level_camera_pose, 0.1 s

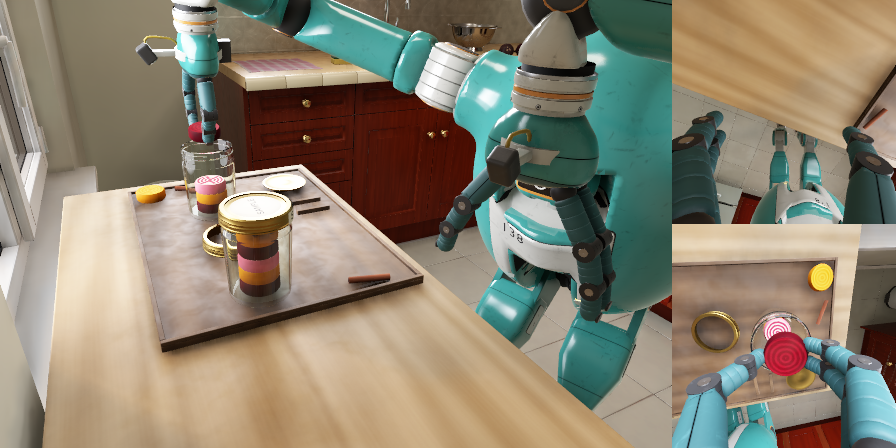R -204 207 748, -6 99 14, -41 -15 90, 39, tips 0 -27 145, 12 28 146, -12 28 146. L 171 233 387, 0 100 0, -71 0 71, 126, tips 0 75 145, 12 -74 147, -12 -74 147. Base. Camera 363, 1 45 89, 100 -2 0
R449552437494599514459485590039t500500500i500500500m500500500 L543558347500600500429500571126t500500500i500500500m500500500 B500500500

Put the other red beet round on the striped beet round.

R450553436494599514459485590023t500514496i500489497m500489497
